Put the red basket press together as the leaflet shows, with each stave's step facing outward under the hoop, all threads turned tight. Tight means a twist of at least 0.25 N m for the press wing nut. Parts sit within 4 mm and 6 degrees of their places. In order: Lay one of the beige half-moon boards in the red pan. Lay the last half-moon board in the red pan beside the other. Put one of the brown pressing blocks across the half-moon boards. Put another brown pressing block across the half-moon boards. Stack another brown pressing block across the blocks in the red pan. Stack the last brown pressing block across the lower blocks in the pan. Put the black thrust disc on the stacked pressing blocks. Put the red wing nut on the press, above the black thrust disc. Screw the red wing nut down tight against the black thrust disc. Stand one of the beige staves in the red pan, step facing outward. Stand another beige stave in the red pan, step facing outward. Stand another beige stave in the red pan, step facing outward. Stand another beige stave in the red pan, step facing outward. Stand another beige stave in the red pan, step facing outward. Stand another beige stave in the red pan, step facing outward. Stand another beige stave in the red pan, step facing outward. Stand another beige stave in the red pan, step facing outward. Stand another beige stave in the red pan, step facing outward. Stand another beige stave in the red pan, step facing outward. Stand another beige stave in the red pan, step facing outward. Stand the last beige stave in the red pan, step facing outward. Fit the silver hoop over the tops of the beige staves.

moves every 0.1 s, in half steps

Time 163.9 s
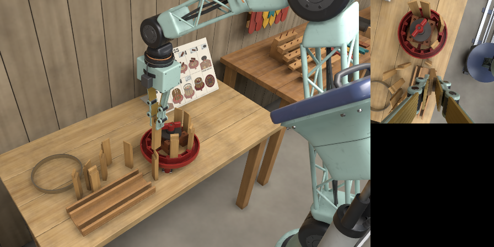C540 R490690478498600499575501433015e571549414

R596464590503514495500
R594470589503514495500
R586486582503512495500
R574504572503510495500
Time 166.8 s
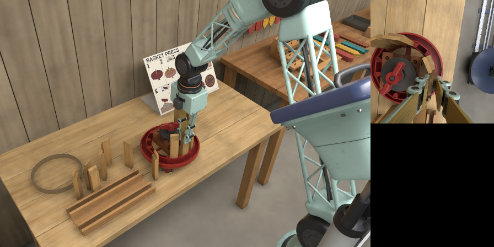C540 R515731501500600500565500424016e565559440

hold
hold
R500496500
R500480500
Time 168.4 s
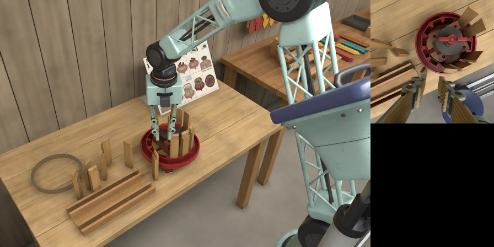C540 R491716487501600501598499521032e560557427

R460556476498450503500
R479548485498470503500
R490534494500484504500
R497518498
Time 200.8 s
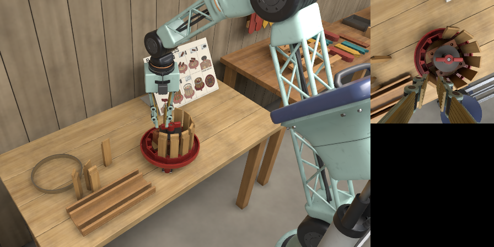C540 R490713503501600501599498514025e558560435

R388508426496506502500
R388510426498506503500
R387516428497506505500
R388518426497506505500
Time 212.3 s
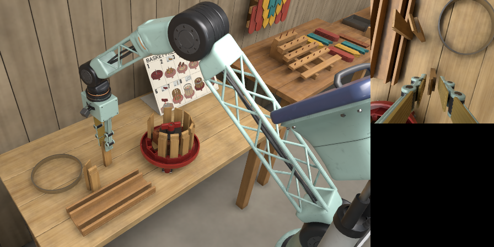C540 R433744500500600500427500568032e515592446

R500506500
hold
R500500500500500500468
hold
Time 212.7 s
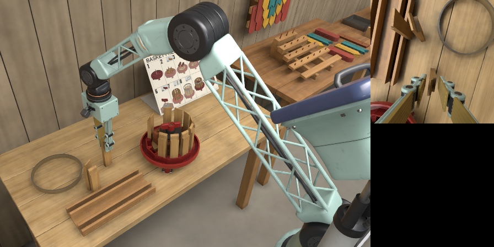C540 R433744500500600500427500568032e515592446

hold
hold
hold
hold
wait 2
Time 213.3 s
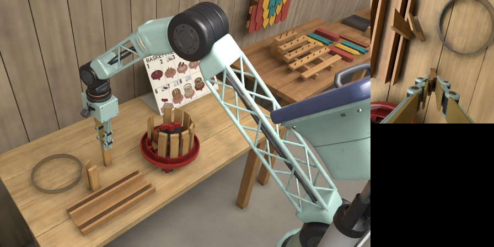C540 R433744500500600500427500568015e515592446

R500480500
R502458501
R507428504
R514416511
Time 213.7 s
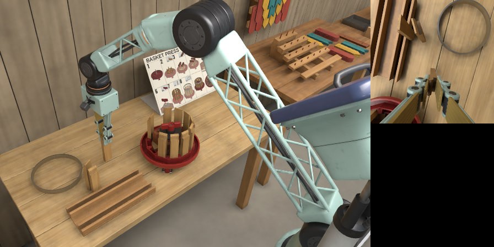C540 R434734500500600500427499568015e518589444

R536410526498502499500
R556412543498504499500
R572414555498504499500
R578412556498504499500
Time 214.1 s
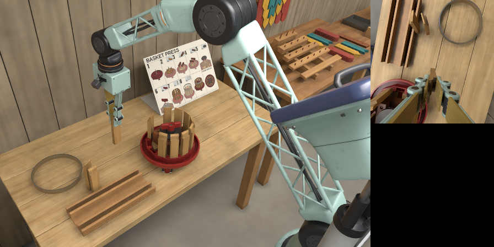C540 R446715509499600500428499570015e529580444

R580410557501504498500
R579410559502506497500
R579412559500506496500
R579416559500504496500
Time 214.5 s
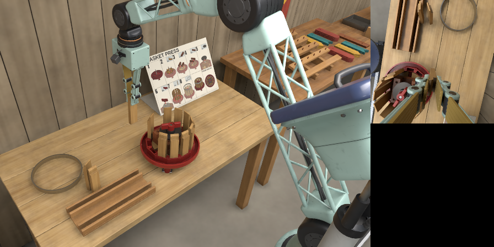C540 R463697521499600500431499572015e543571445

R576430557499504497500
R574446556501504498500
R574476556502504497500
R570500551502504497500
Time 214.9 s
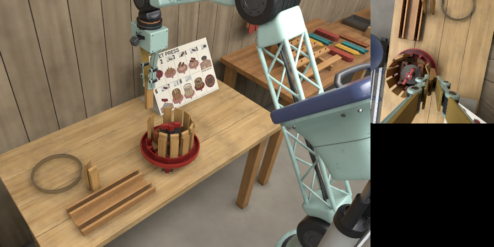C540 R478687532499600500433499574015e553568448

R552528538501504498500
R531554523
R513588513
R506610506502500497500
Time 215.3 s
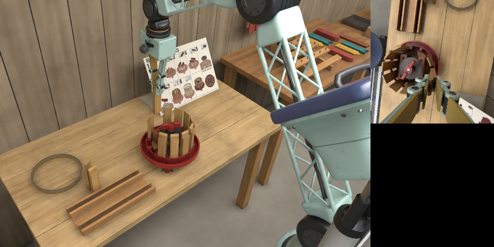C540 R484701537499600499434500575015e555570453

R502614504
R503600499
R501570498
R500544500
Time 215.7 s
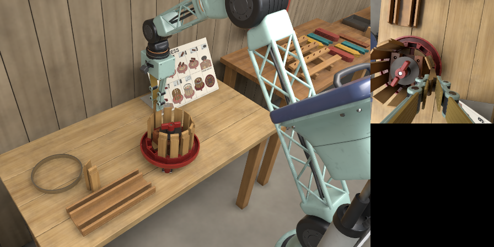C540 R484719537500600500434500575015e550575458

R500516500
hold
hold
hold
hold
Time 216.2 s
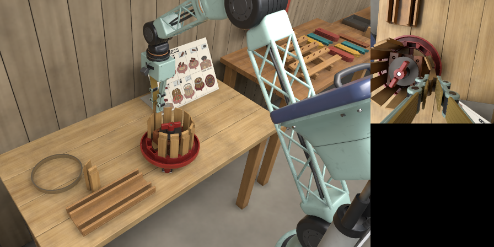C540 R484721537500600500434500575015e549576459

R501510498
R501518498
R500524500
R500524500
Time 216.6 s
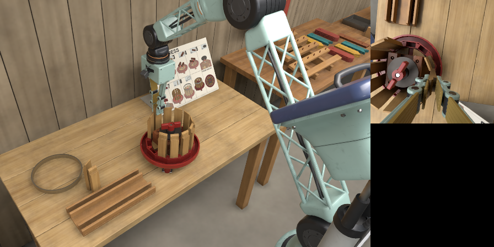C540 R484724537500600500434500575015e549577460

R500530500
R500532500
R500528500
R500522500
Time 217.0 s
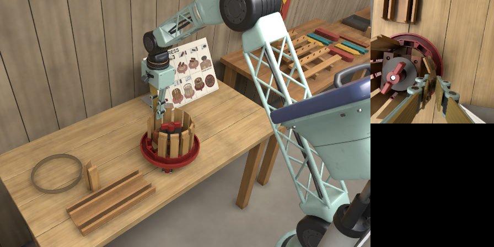C540 R484731537500600500434500575015e547579462

R500514500
hold
hold
R500502500500502500517
hold
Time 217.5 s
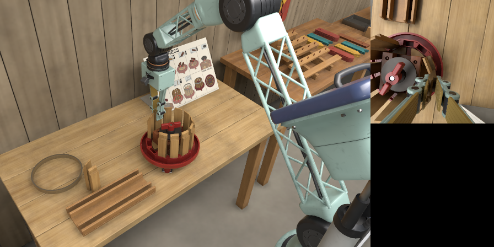C540 R484731537500600500435500576015e546579462

R500502500500500500500
hold
hold
hold
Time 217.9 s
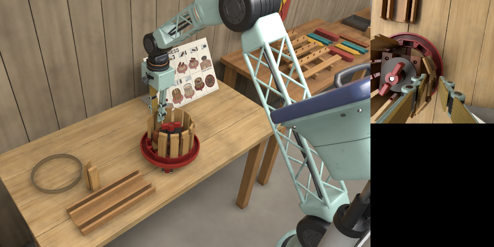C540 R484732537500600500435500576032e546579462

R500490500
R500470500
R498442499
R498418496500502500500
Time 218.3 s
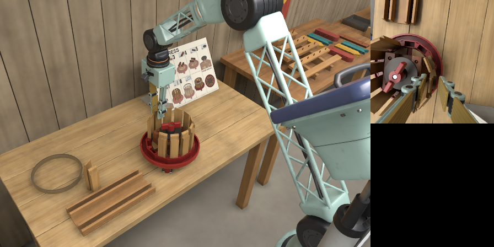C540 R484726537500600500435500576032e548577460

R490418489500512500500
R481442477500526500500
R464472462498544499485
R451490445498560499500
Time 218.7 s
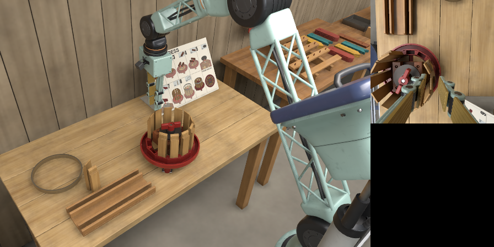C540 R481713532499600501449499586031e550573454

R440500436498570499500
R439504434500572500500
R441508435499574502500
R442510433499574502500
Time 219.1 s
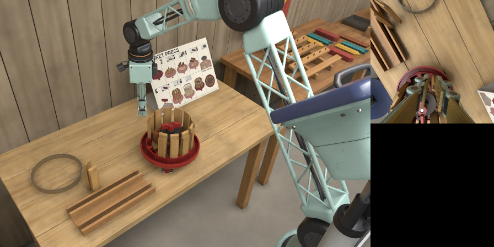C540 R468714519500600501498499600017e544572447

R441510435497572501500
R439512434497572501500
R441514435499574502500
R442514433499574502500
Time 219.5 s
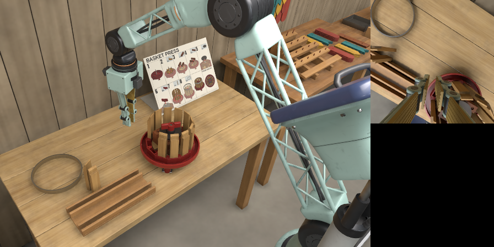C540 R456716505501600501549499587017e536573441

R442512433498574503500
R441512435498572503500
R441512435499572502500
R440514436499572502500
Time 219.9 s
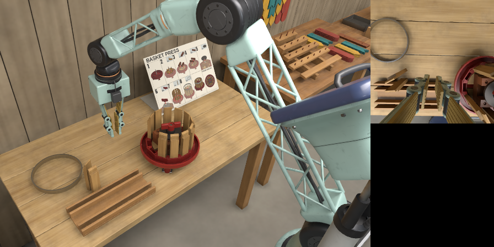C540 R444719491501600501586499551017e529575435

R441514435499574502500
R441512435498574503500
R441514435498572503500
R445516439499568502500
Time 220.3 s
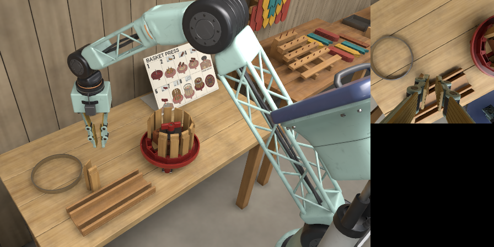C540 R432721478501600501600499500017e522578429

R449518444499562502500
R461522456499548502500
R476526474498530503500
R490520489498514503500
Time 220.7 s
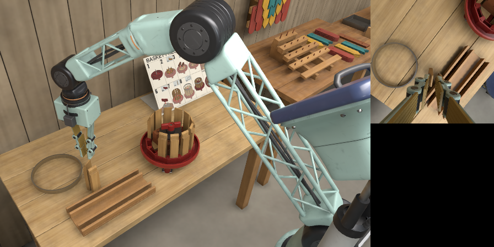C540 R423726469501600501594499465017e515582426

hold
hold
hold
R500502500
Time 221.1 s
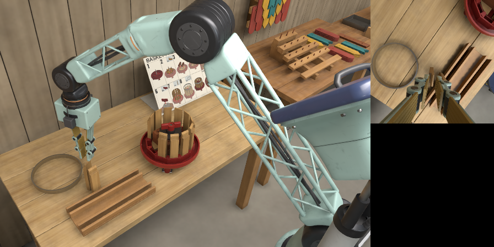C540 R423727468500600500593500464017e515582426

R500510500500498500500
R502522501500496500500
R502538501
R500546500500498500500
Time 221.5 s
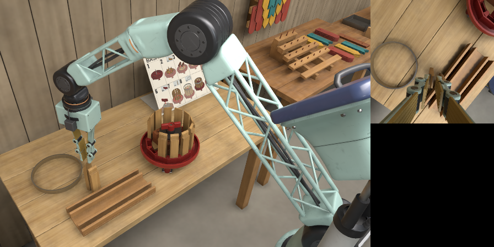C540 R423730468500600500594500465017e514583427

R500540500500498500500
R500524500
hold
hold
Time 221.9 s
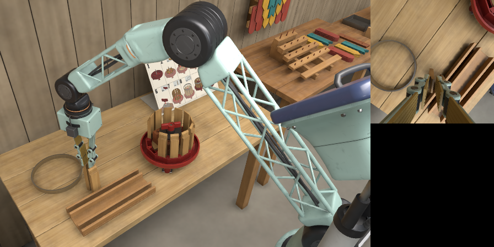C540 R423737468500600500594500466017e512586428

hold
R500500500500500500483
hold
hold
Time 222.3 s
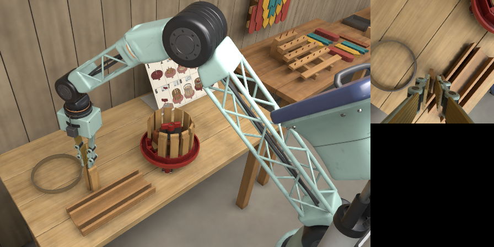C540 R423737468500600500594500466008e512586428

hold
hold
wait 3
R500480500
R502456501
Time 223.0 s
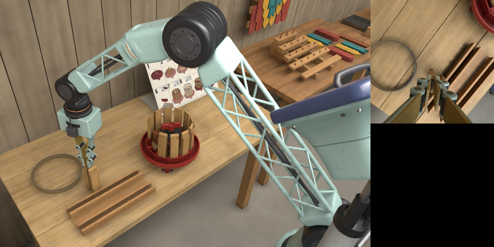C540 R423736469500600500594500466007e512585428

R510422506500498500500
R519406518500494500500
R545404538498488499500
R566418558498482499500
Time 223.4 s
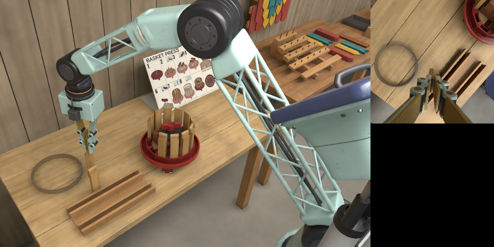C540 R428718472499600501596501470007e521577426

R581428571498478499500
R585432576499476497500
R587432577502476497500
R587434577502476497500
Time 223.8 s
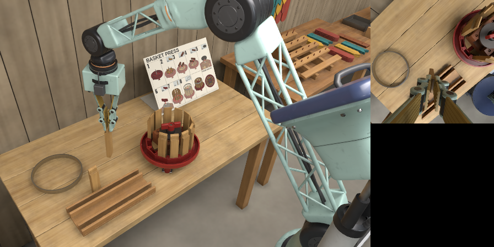C540 R443706485498600499599501485007e536569430

R587432577502474497500
R586434579500474496500
R587434577502476497500
R583436575502478497500
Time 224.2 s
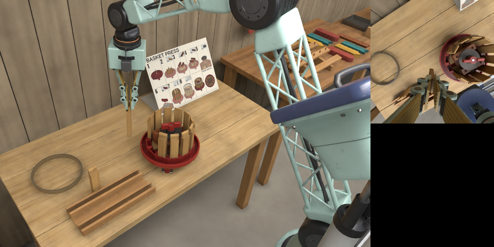C540 R463690503498600499600502505007e549563434

R573450565502480497500
R560470556502482497500
R542506539502488497500
R527540525502492497500
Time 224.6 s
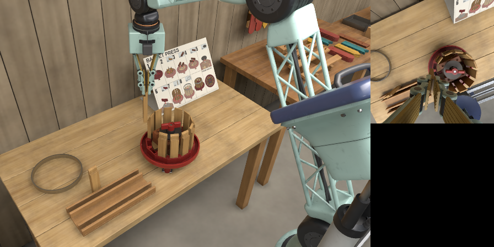C540 R476683514498600499598502517007e557561437

R513584513
R506612506
R501616503
R500600500
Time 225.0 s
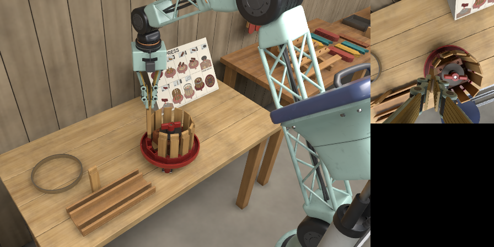C540 R477703516500600499598500519007e552566442

R500570500
R500544500
R500518500
hold
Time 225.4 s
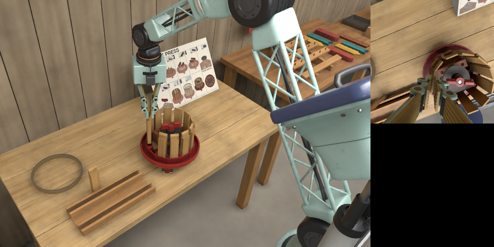C540 R477714516500600500598500519007e549568445

hold
hold
hold
R501508498
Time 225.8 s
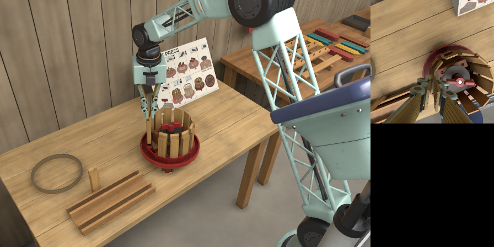C540 R477714516500600500598500519007e549568445

R501518498
R501524498
R500524500
R500528500
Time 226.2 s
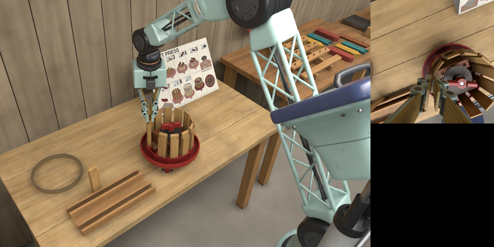C540 R478719516500600500598500519007e548569446

R500532500
R500530500
R500524500
R500512500
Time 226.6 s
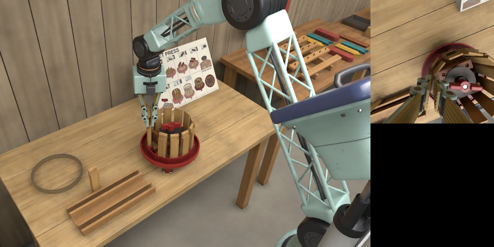C540 R478725516500600500598500519007e546571448

R500504500
hold
hold
R500502500500500500525
hold
